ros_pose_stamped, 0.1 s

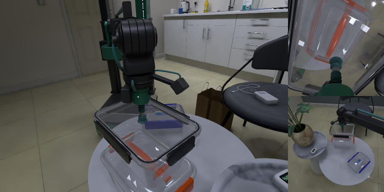R 967 362 256, 0 0 -100, 100 -4 0, 0. Camera 1295 444 491, -87 -20 -44, -19 98 -6
pose: {position: {x: 0.9671, y: 0.3622, z: 0.2560}, orientation: {x: -0.722, y: -0.692, z: 0.002, w: 0.000}}
gripper: {position: 0.0000}

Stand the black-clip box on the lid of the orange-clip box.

pose: {position: {x: 0.9659, y: 0.3625, z: 0.2483}, orientation: {x: -0.717, y: -0.697, z: 0.002, w: 0.000}}
